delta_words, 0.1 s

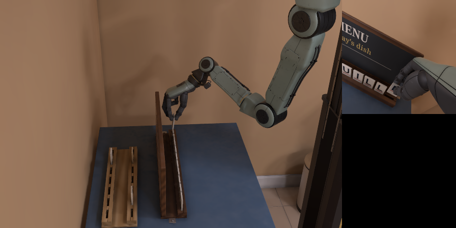R 12 948 1610, -12 97 -19, -99 -13 -4, 0, tips 19 45 149, 30 65 150, 8 65 150, -14 52 67. Camera 1060, 0 50 86, 100 0 0

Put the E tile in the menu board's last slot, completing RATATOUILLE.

R down 14 near 2 tipaway 1 close 1t501510497i499495498m500495498r500500500
